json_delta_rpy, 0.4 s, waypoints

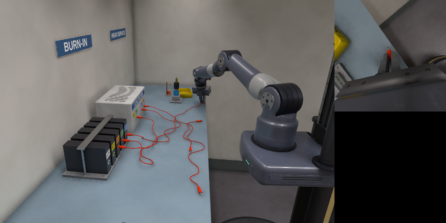R 256 -706 16, -17 -35 -92, -90 43 0, 9. Camera 446 864 557, 3 -93 -37, -100 -3 1

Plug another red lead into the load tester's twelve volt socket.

{"arm": {"position": {"x": 19.7, "y": 20.5, "z": 54.8}, "rotation": {"roll": -0.1, "pitch": 0.0, "yaw": 12.0}, "grip": 0.00}}
